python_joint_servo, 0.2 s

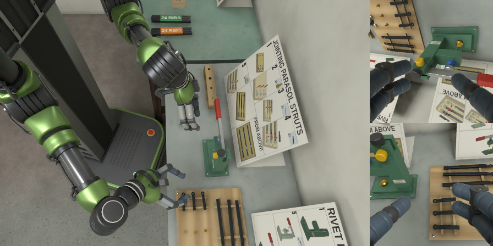R joints 35 -14 97 62 -100 12, 449 -248 189, 74 32 -59, 39 -92 -1, 46, tips 0 -32 145, 12 31 146, -12 31 146. L joints -47 1 108 -30 -111 -38, 430 -57 258, 42 -30 -85, -5 94 -35, 45, tips 0 32 145, 12 -31 147, -12 -31 146. Torso joints 770. Base. Camera 469 -383 927, -9 41 -91, 96 29 4
right.servo_j([0.619, -0.241, 1.689, 1.074, -1.744, 0.211])
right.gripper.move(0.046)
right.move_thumb(0.000, -0.032, 0.145)
right.move_index(0.012, 0.031, 0.146)
right.move_middle(-0.012, 0.031, 0.146)
left.servo_j([-0.821, 0.012, 1.894, -0.526, -1.935, -0.664])
left.gripper.move(0.045)
left.move_thumb(0.000, 0.032, 0.145)
left.move_index(0.012, -0.031, 0.147)
left.move_middle(-0.012, -0.031, 0.146)
torso.move(0.770)
base.move(0.000, 0.000, 0.000)

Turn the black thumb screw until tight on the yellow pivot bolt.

right.servo_j([0.620, -0.241, 1.750, 1.008, -1.770, 0.321])
left.servo_j([-0.840, -0.052, 1.968, -0.524, -1.910, -0.627])
left.gripper.move(0.046)
left.move_thumb(0.000, 0.033, 0.145)
left.move_index(0.012, -0.031, 0.146)
